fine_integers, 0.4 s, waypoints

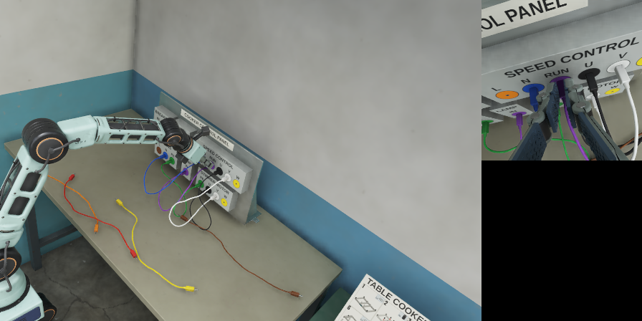R 730 -79 207, 71 0 -71, 0 -100 0, 10. Base. Camera -175 -845 1072, 68 47 -57, 66 -72 20
73020,-7857,20743,29036,20,11994,1024,0,0,0

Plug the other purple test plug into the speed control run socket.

73201,-7769,20691,28845,74,12203,2638,65,-5,2
